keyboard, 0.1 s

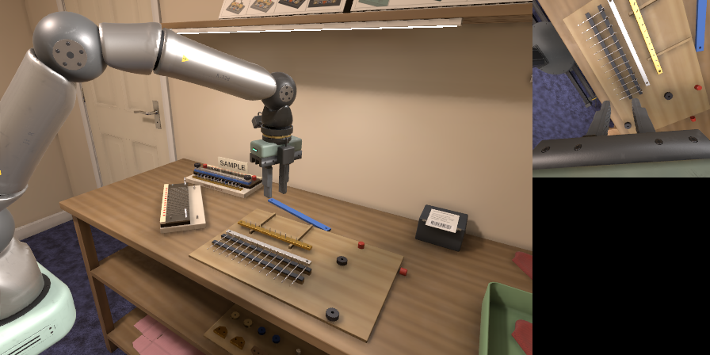R 22 309 672, -1 100 0, 82 1 57, 32. Base. Camera 1343, 0 38 92, 100 0 0

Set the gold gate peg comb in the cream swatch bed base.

> d7 f5 w24 q4
